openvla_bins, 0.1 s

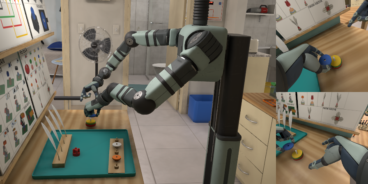R -264 40 1545, 13 87 -47, -98 3 -21, 52, tips 13 -5 105, 13 84 105, 5 37 62, -8 34 55. L -230 114 1412, -13 75 65, 98 0 19, 22, tips 13 -15 104, 13 -62 106, 6 -37 52, -8 -36 47. Base. Camera 1364, 4 -96 -27

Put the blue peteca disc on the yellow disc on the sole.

128 128 128 128 128 128 166 128 128 128 128 128 128 128 128 128 128 128 128 125 127 134 127 129 129 21 128 128 128 128 128 128 128 128 128 128 128 128 128 128 128
